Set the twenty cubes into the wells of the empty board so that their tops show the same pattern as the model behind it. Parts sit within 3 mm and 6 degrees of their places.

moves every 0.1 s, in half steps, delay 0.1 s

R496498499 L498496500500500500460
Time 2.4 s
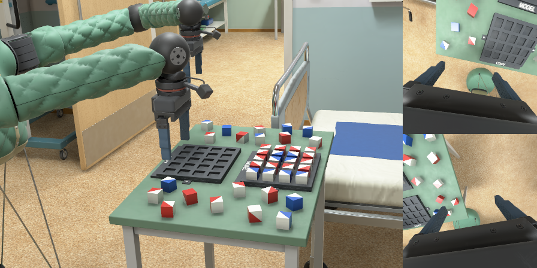C520 R482615539500600500470500405110e367575486 L488617700500600500470500405110e430578811

R494496490 L500502502500502500460
R491492477 L500510508500506500460
R484486453 L504524519500510500464
R476482429 L507538532500514500500
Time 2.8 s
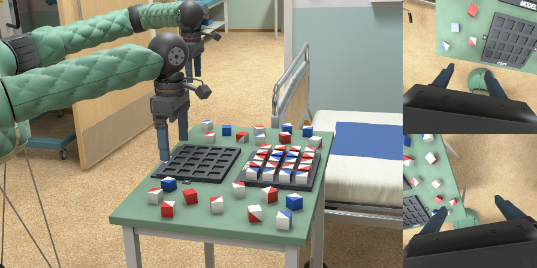C520 R481614534500600500470500405110e365575484 L489619702500600500466500406062e428580813

R469478411 L509550541500516500500
R468478408 L510554543500516498500
R474482426 L512556544500516498500
R483488449e489496495 L512556544500518500500
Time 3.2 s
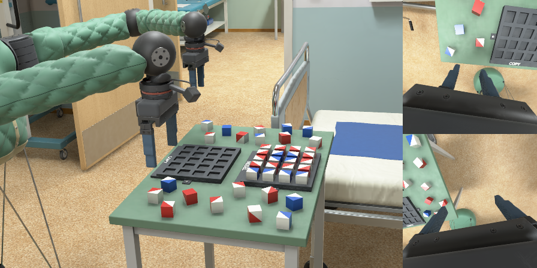C520 R475610516500600500470500405110e355575479 L492632712500600500455500411046e423585818

R492492473 L512556544500518500500e487512511
L512556544500516500500
L512564546500516498500
R496498499 L510576545500516498500
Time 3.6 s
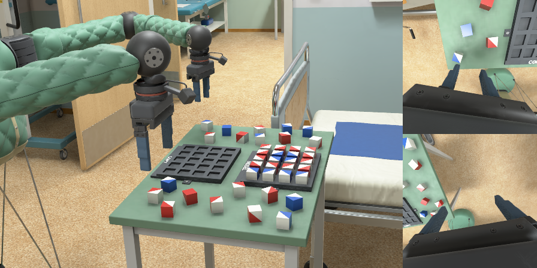C520 R474610512500600500470500405110e353574478 L495645721500600500444500417046e418588823

L509580541500516500500
L508578535500514500500
L505556522500510500500
R498498500 L502528511500506500500
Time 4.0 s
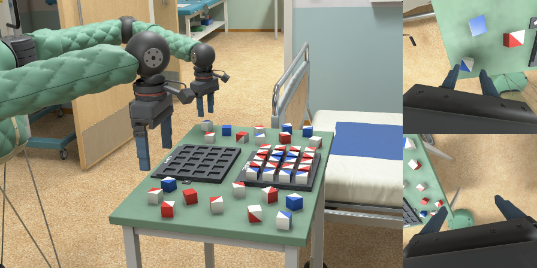C520 R474610512500600500470500405110e353574478 L497661729500600500436500423046e415593825

L499510504
L498500500500500498500
hold
hold
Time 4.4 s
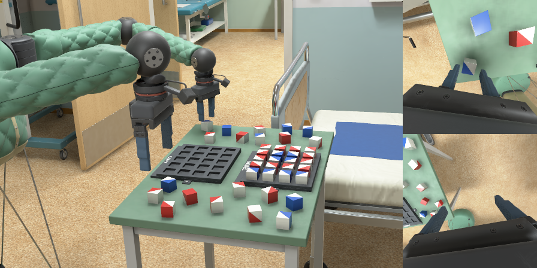C520 R474610512500600500470500405110e353574478 L497663729500600500435500424046e415594825

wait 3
R496496499 L496492499
R494496499
L496494499
hold
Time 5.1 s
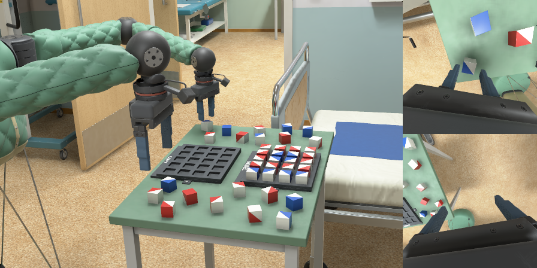C520 R474609512500600500470500405110e353574478 L497663729500600500435500424046e414593825

hold
L498512500
L498526501
L498530501e515502489
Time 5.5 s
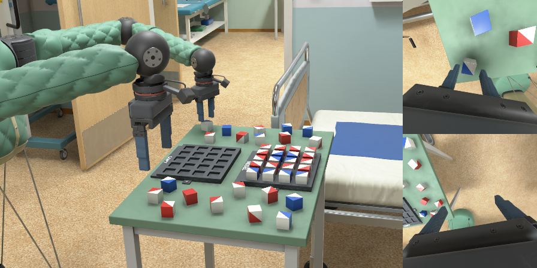C520 R474609512500600500470500405110e353574478 L497666729500600500435500424046e415594825

L498528500
L498516500500498500500
L498506500
hold
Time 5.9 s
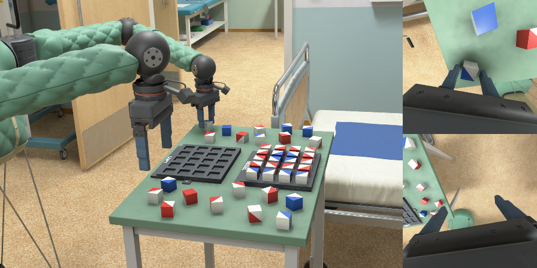C520 R474609512500600500470500405110e353574478 L497670730500600500436500423046e415594825

hold
L498496500500500500479
hold
hold
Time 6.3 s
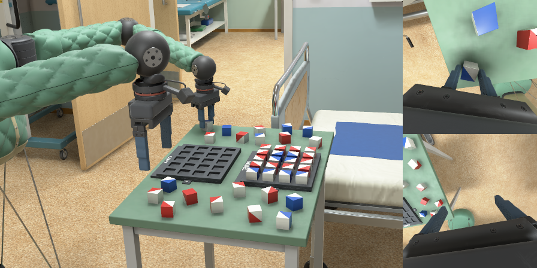C520 R474609512500600500470500405110e353574478 L497670730500600500436500423031e415594825

hold
L499492498
L497474495
L494452488500500500490
L492434465500496500500
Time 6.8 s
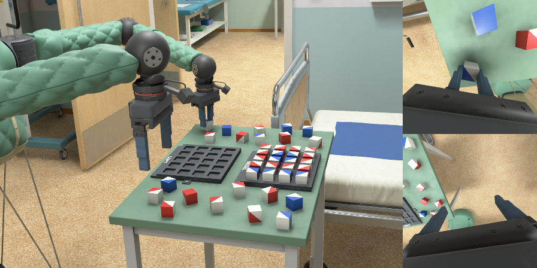C520 R474609512500600500470500405110e353574478 L497667729500600500436500423031e415593825

L487432440500492500500
R499498498 L485446416502490500500
R499498498 L481468403500488500500e562492445
L480486399500488500500e566494439
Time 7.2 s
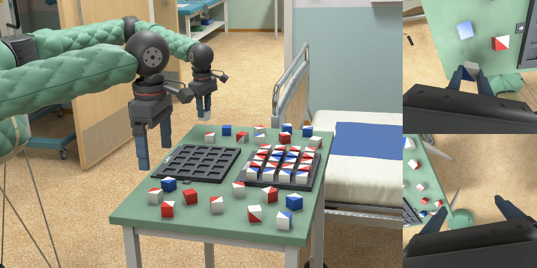C520 R474609512500600500470500405110e353574478 L494656715500600500441500420031e424591818

L479492397500488500500e569496432
L479496397500488500500e568502430
L481496397498488500500e567504425
L480498401498490500500e563506424
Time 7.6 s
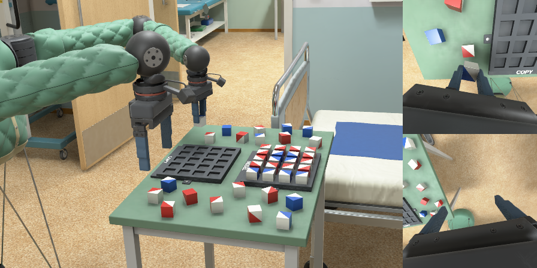C520 R474609512500600500470500405110e353574478 L491655693500600501448500414031e436590805

L480496401500490500500e562504420
L480498401500488500500e561504416
L480498399500488500500e559504413
Re515500508 L481496397499488498500e556502410
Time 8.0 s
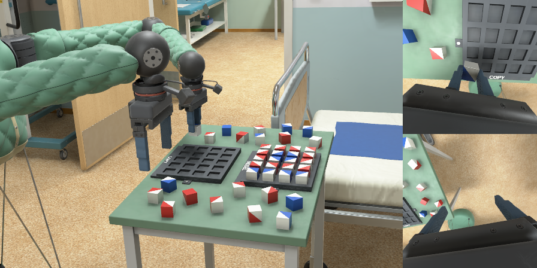C520 R474609512500600500470500405110e353574478 L487655671499600501456500410031e448590789

L482498401499488498500e551506411
Re515512506 L480496399498488500500e549506405
L482496401500490500500e545504404
L480510399500490500500e544514399
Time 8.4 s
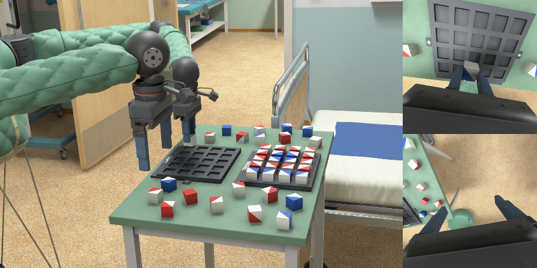C520 R474609512500600500470500405110e353574478 L483655649500600500464500407031e458590770

L483518406498490500500e537514404
L483530422498492500500
L488534446498494500500
L494530474
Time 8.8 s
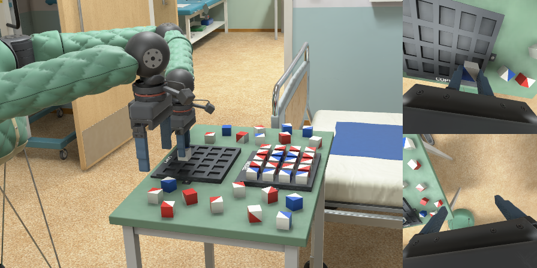C520 R474610512500600500470500405110e353574478 L480660630500600500470500405031e464593754

L496524493
L498514501
L500506502
hold
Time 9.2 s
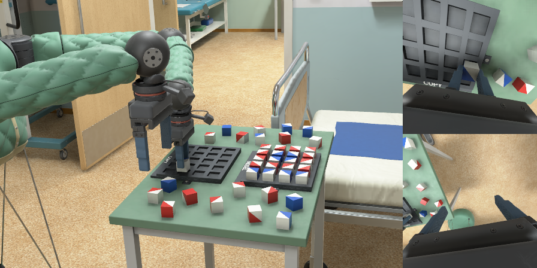C520 R474609512500600500470500405110e353574478 L479665628500600500471500404031e464595753

hold
hold
hold
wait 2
L499498506
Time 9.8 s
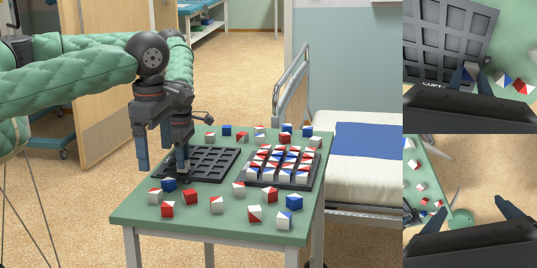C520 R474609512500600500470500405110e353574478 L479665628500600500471500404031e464595753

hold
hold
hold
L499500504
L499504506
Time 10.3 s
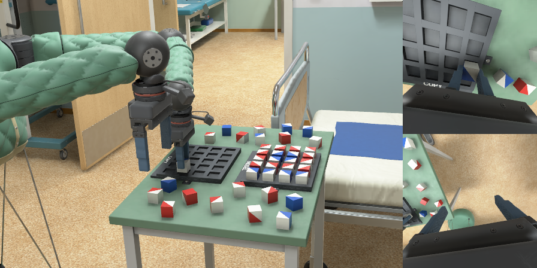C520 R474609512500600500470500405110e353574478 L479665628500600500471500404031e464596754

L499508506
L499512504
L499512504
L499514504
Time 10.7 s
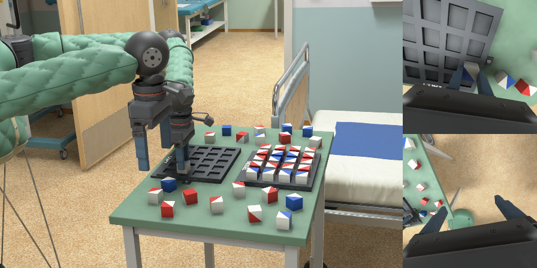C520 R473609512500600500470500405110e353574478 L479666629500600500471500404031e464596754

hold
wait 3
L499502504
L499492504
L499488504
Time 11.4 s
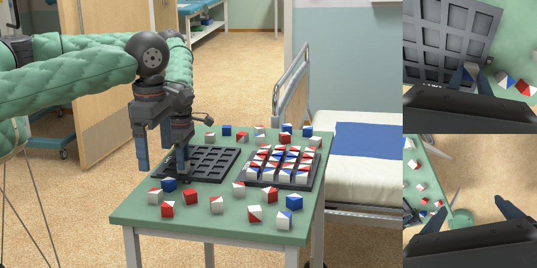C520 R474610512500600500470500405110e353574478 L480666629500600500471500404031e464596754

L498488501500500500500
hold
hold
hold
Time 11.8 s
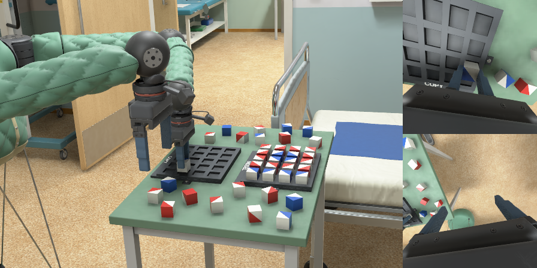C520 R473609512500600500470500405110e353574478 L479665629500600500471500404031e464596754

hold
hold
L498500500
L499504498
L498508500
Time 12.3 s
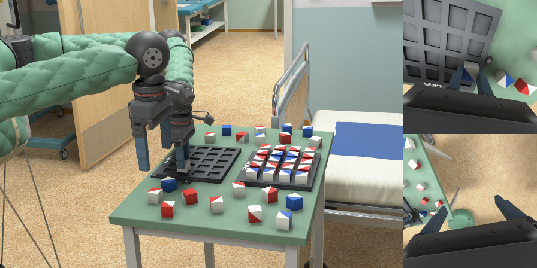C520 R474609512500600500470500405110e353574478 L479666628500600500471500404031e464596754

L498512501
L500510502
L500506502e503506488
Le503504488
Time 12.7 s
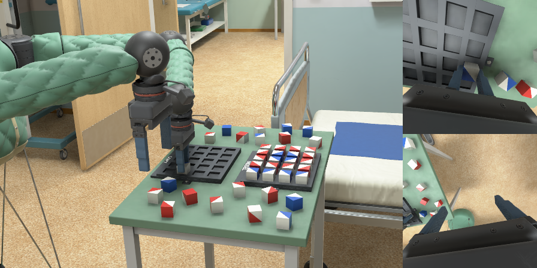C520 R474609512500600500470500405110e353574478 L479668628500600500471500404031e464597753

hold
hold
hold
L500498502500500500510
L500500502500500500505
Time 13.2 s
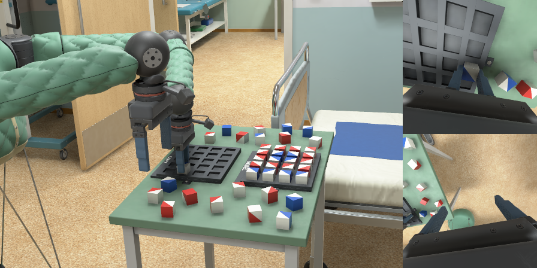C520 R474610512500600500470500405110e353574478 L479668628500600500471500404031e464597753

hold
hold
L498494501
L498482501
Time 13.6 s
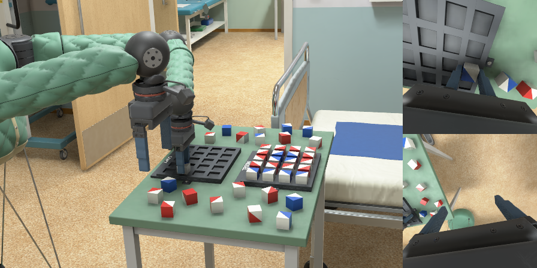C520 R474610512500600500470500405110e353574478 L479669628500600500471500404036e464597753

L500470502
L500464502
L497464497500498500510
L493472478e509490471
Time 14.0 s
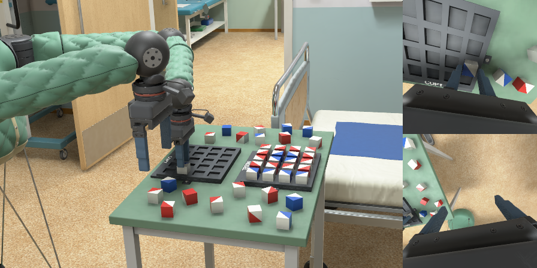C520 R474609512500600500470500405110e353574478 L479662628500600500471500404044e464594753

Re513508505 L492484453500496500500e517496446
L491492426500494500500e518502422
L486494409500492500500
L484500402500492500500
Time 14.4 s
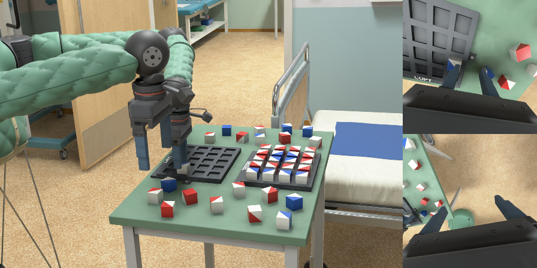C520 R473610512500600500470500405110e353575478 L477660613500600500475500403046e467593739

L484496400498492500500
L483496404498494500500e508506397
L484496402500494500500
L484500402500492498500
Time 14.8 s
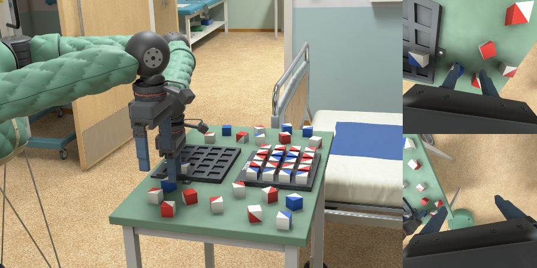C520 R474609512500600500470500405110e353574478 L475660591499600500481500402046e469593717

L484508402499492498500
L486508412498494500500e492518404
L489508432498494500500e490514418
L493506459e492514445
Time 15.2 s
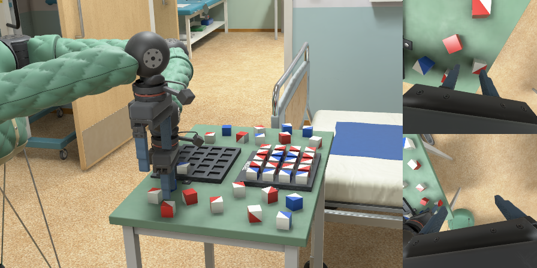C520 R474609512500600500470500405110e353574478 L472662572500600500486500401046e468595699

L495504485e495514468
L499498498500500500500
hold
hold
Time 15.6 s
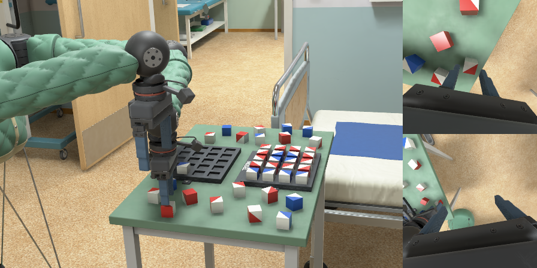C520 R474609512500600500470500405110e353574478 L471663570500600501486500401046e468595696

hold
L499510504
L499524504498498500500
L500530502
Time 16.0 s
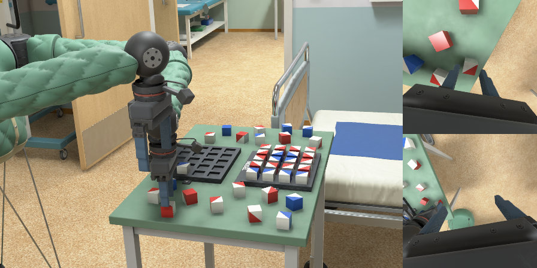C520 R473610512500600500470500405110e353574478 L471666570500600500487500401046e467597696

L500524500
L500516502
L499508504
hold
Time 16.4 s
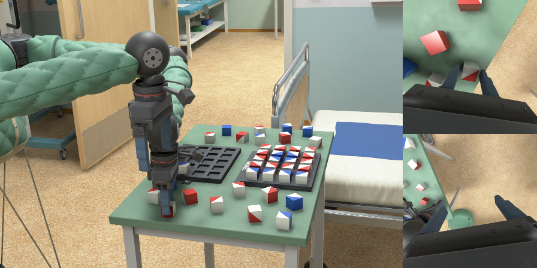C520 R474610512500600500470500405110e353574478 L472671570500600500487500401046e467600696

L498496501
L498496501500500500479
hold
hold
hold
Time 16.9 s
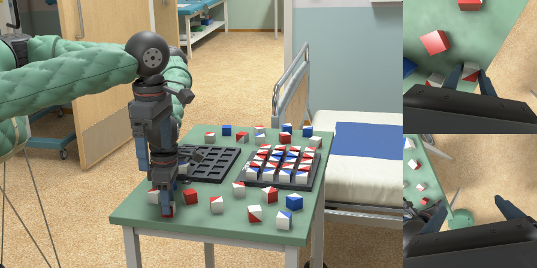C520 R474609512500600500470500405110e353574478 L471671570500600500487500401031e467600696

L500492502
L499474506
L499452514500502500490e501480502
L498438536500504500500
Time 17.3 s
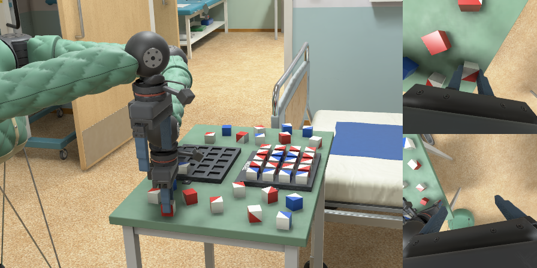C520 R474610512500600500470500405110e353574478 L472667570500600500487500401031e468597697

L498434563500506500500
L499452590500506500500
L500472607500506500500e505494594
Re511504505 L501488611500506500500e502496597
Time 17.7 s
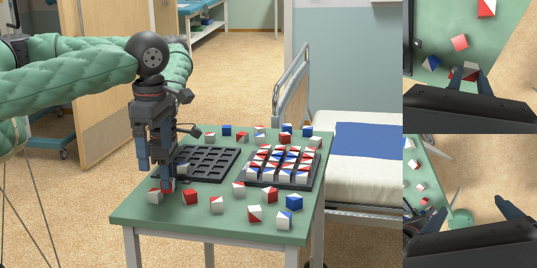C520 R474609512500600500470500405110e353573478 L471657585501600500483500401031e469592715

L499494611502508500500e498498596
L497498610501508502500e493504593
L499498611501506502500
L501498611500506500500
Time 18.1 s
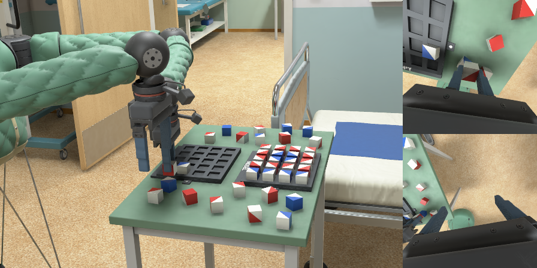C520 R474609512500600500470500405110e353573478 L472655608500600500478500403031e468591738

L498502613500508500500
L499506611500508500500e476506595
L500516605502506500500e474510584
L500526588502504500500e477516571
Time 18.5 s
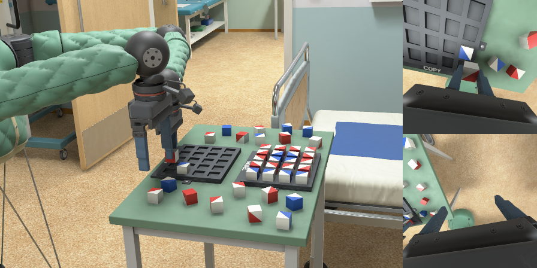C520 R474609512500600500470500405110e353573478 L472657632500600500472500404031e462592761

L498532561e481520547
L501528533500502500500
L499518512
L497518503
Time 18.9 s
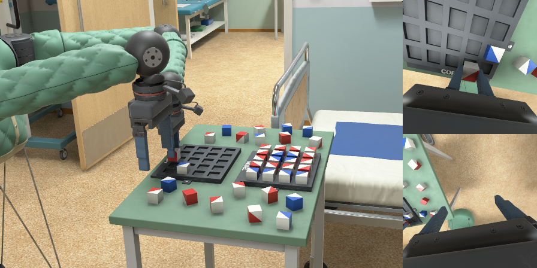C520 R474609512500600500470500405110e352573478 L472663643500600500471500404031e459595768

L500504500
hold
L497498503
hold
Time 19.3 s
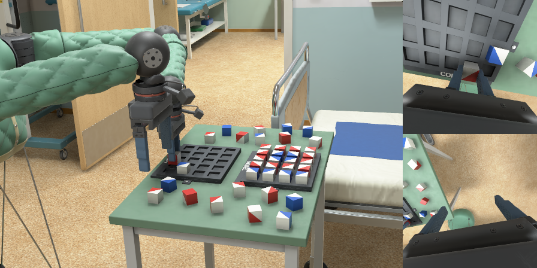C520 R474610512500600500470500405110e353573478 L472665643500600500470500404031e459595768

hold
L498500501
L498504501
L498508501
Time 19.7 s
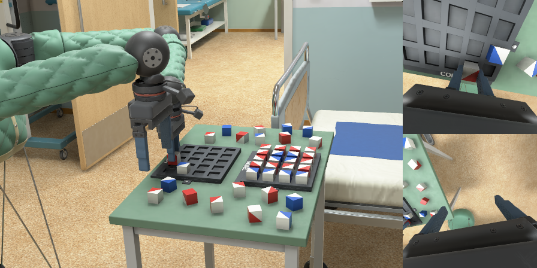C520 R474609512500600500470500405110e352573478 L472666643500600500470500404031e459595768

L498512501
L500510502
L500508502
hold
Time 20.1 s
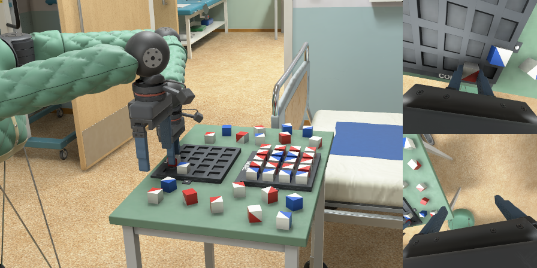C520 R474610512500600500470500405110e352573478 L472668643500600500470500404031e459597768

L498500501
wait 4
L500498502500500500510
L500498502500500500505
hold
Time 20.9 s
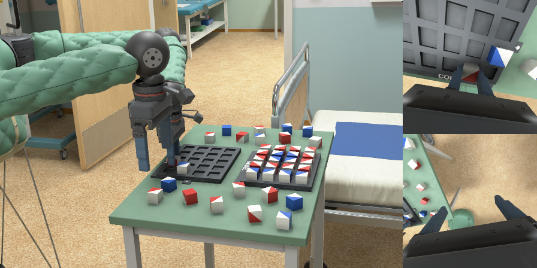C520 R474610512500600500470500405110e352573478 L472669643500600500470500404040e459597768

hold
L498490501
L498478501
L498468501
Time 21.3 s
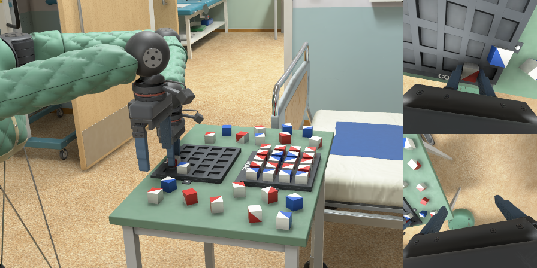C520 R474610512500600500470500405110e352573478 L472668643500600500470500404036e459596768

L498464501
L499468487500506500510e509486478
L498478467500514500500
L496490439500520500500
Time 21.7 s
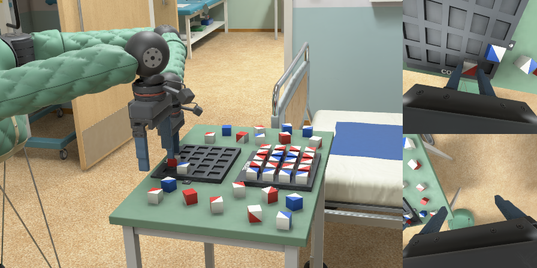C520 R473609512500600500470500405110e352574478 L471661641500600500467500405036e460593765

L495496417500524500500
L492500402500528500500e531508394
L493502400500528500500e527504393
L493504406498526500500
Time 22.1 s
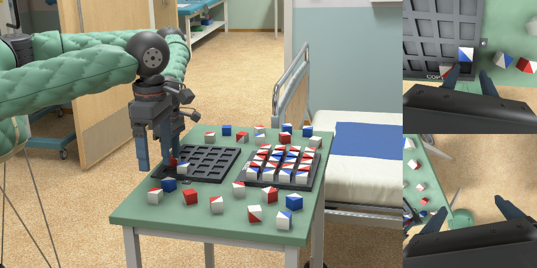C520 R474610512500600500470500405110e353574478 L470661622500600501451500413046e466593745

L493504422498524500500
L494504447498518500500
L497502470498510500500
L498500491
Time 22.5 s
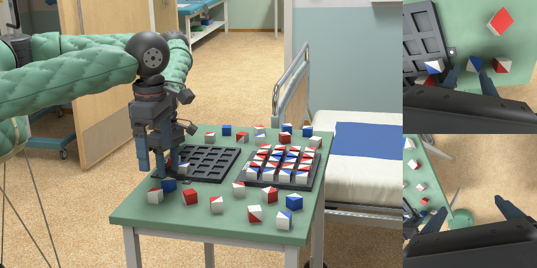C520 R474610512500600500470500405110e353574478 L469663607500600500438500422046e468595733

hold
hold
hold
L500510502
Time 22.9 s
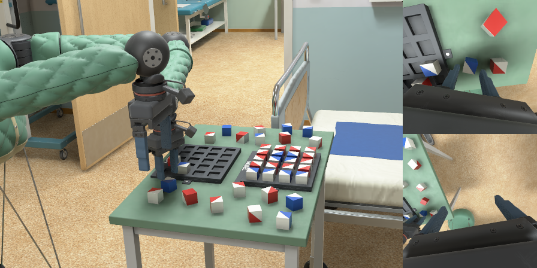C520 R474609512500600500470500405110e353574478 L469663606500600500437500422046e468595733

L500524502500502500500
L498532501
L498526501500500498500e501512488
L498518501e501510488
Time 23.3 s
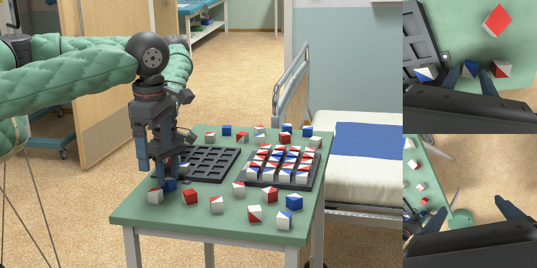C520 R474610512500600500470500405110e353573478 L469669606500600500437500422046e468598732

L498506501
hold
hold
L500498502500500500479
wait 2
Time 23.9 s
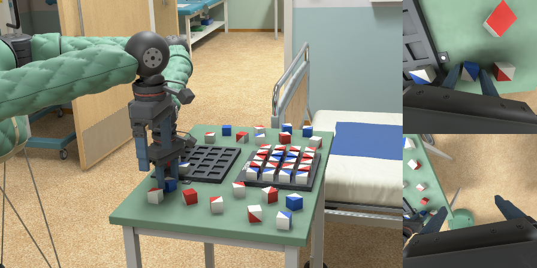C520 R474609512500600500470500405110e353573478 L469671606500600500437500422046e468598732

L498496501
hold
hold
L499484504
L500464508500498500490
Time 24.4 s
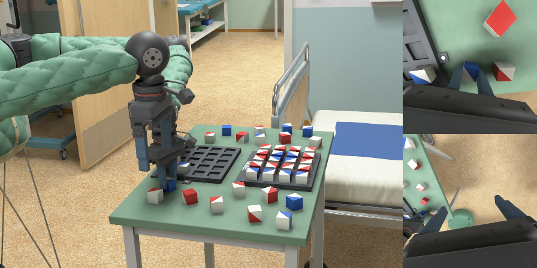C520 R474610512500600500470500405110e353573478 L469670606500600500437500422031e468598732

L507444522500494500500
L516436547500490500500
Re515508506 L524444571500484500500e490476561
L530464591500480500500e486482579
